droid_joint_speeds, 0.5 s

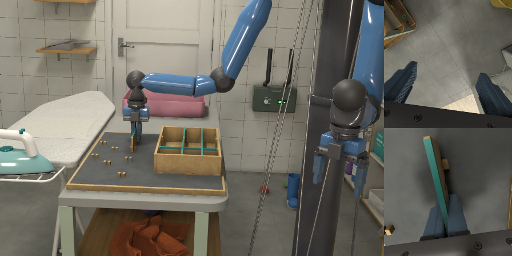R joints 43 15 80 0 -95 -85, 408 -524 39, 0 0 -100, -67 75 0, 9. L joints 15 14 101 0 -115 -15, 493 324 148, 0 0 -100, 0 100 0, 94. Torso joints 809. Base. Camera 1490 741 585, -71 -64 -29, -68 73 4

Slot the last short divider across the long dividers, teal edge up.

[0.00, 0.02, 0.36, 0.00, -0.38, 0.00, 1.00, 0.00, 0.00, 0.00, 0.00, 0.00, 0.00, 0.00, 0.000, 0.000, 0.000, 0.000]
